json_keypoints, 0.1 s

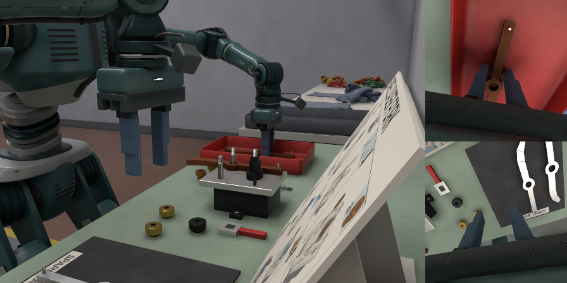R 453 -267 152, -1 0 -100, -16 -99 0, 41. L 452 316 17, 0 0 -100, -2 -100 0, 27. Base. Camera 727 -672 294, -40 89 -24, 91 40 -2
{"right": {"points": [454.5, -267.2, 271.9, 458.2, -237.3, 151.8, 448.7, -297.4, 152.0]}, "left": {"points": [451.6, 316.4, 136.7, 451.7, 292.2, 16.8, 452.5, 339.6, 16.6]}, "base": [0.0, 0.0, 0.000]}

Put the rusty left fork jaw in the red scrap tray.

{"right": {"points": [454.3, -267.2, 272.1, 458.1, -237.4, 152.0, 448.6, -297.5, 152.2]}, "left": {"points": [451.5, 316.5, 156.7, 451.7, 292.2, 36.8, 452.5, 339.6, 36.6]}, "base": [-0.1, -0.1, 0.000]}
